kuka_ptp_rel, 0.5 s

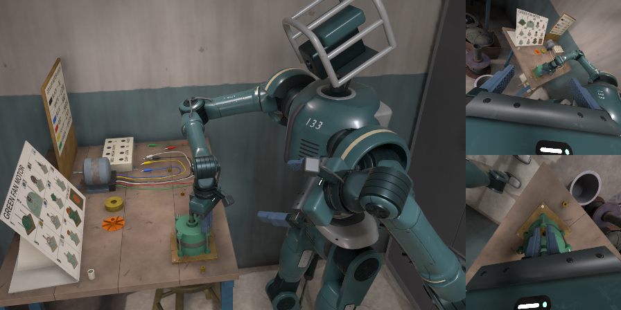R joints 74 28 -92 111 -107 86 -51, 376 -64 111, 0 0 -100, 71 70 0, 11. L joints 14 75 37 107 -47 90 -2, 346 343 505, 39 -81 -43, -72 -56 40, 110. Torso joints 496. Base. Camera 653 940 973, -29 -81 -51, -94 34 0

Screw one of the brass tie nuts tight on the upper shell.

R: PTP_REL {A1 -3.66, A2 0.03, A3 4.09, A4 -0.19, A5 -1.90, A6 3.09, A7 42.50}
R: GRIP(7.0)
